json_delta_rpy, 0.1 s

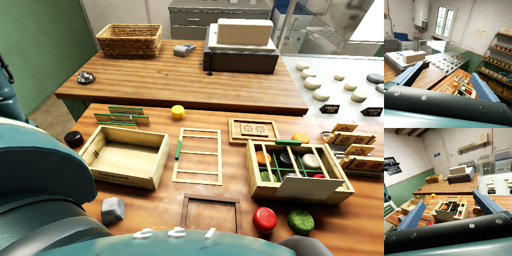R 379 -344 1208, 63 78 -7, 77 -63 -5, 110. L 381 394 1377, 82 -57 -7, -57 -82 3, 110. Base. Head 30 45. Camera 100 40 1399, 61 35 -71, 50 -87 0

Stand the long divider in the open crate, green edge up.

{}
